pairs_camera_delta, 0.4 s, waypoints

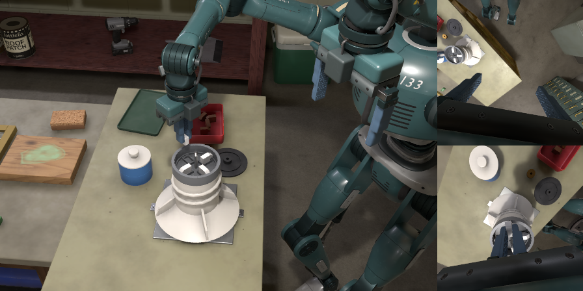R -80 -24 1163, -1 73 68, 73 -46 50, 10. L 187 -48 743, -2 73 68, 52 59 -62, 110. Base. Camera 1002, 1 -73 -68

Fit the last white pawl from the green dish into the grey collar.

R: position x=+10 y=+32 z=+5 rotation rx=-0.4 ry=+1.9 rz=+1.8 grip=-10 | L: position x=+0 y=-1 z=+0 | base forward=+0 left=+0 turn_left=+0.0
